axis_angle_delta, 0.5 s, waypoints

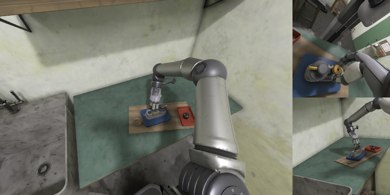R 451 -298 108, 1 -1 -100, -71 71 -1, 35, tips 13 16 105, 20 63 105, 5 63 105, -8 34 56. Base. Head -30 48. Camera 119 -42 646, 58 -33 -74, -50 -87 0

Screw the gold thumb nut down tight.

position: -0.1 0.2 -0.5; rotation: 0.01 0.02 1.00 34.3; gripper: 3.4; thumb: 0.0 0.0 0.0; index: 0.0 -0.1 0.0; middle: 0.0 0.1 0.0; ring: 0.0 0.0 0.0
base: 0.0 0.0 0.0
head: 0.2 0.0
